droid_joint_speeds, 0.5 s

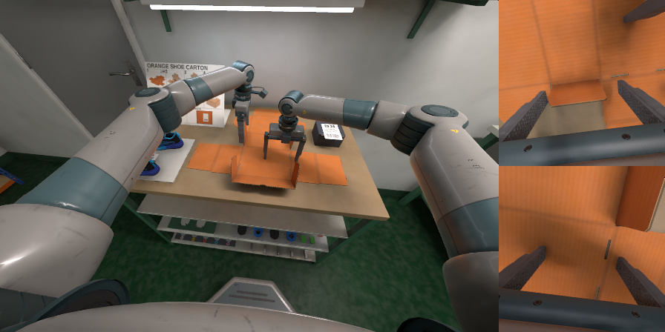R joints 87 21 -96 84 -93 82 -115, 666 -82 15, 1 0 -100, -3 -100 0, 128. L joints 86 11 -86 50 85 -90 -53, 779 97 62, 0 0 -100, -100 4 0, 128. Torso joints 682. Base. Head 6 49. Camera 132 7 554, 66 7 -75, 10 -100 0

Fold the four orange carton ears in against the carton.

[0.00, 0.00, 0.00, -0.01, 0.00, 0.00, -0.01, 0.00, 0.02, -0.01, -0.05, -0.03, 0.04, 0.02, -0.02, 0.00, -0.002, 0.000, 0.000, 0.000, 0.00, 0.00]
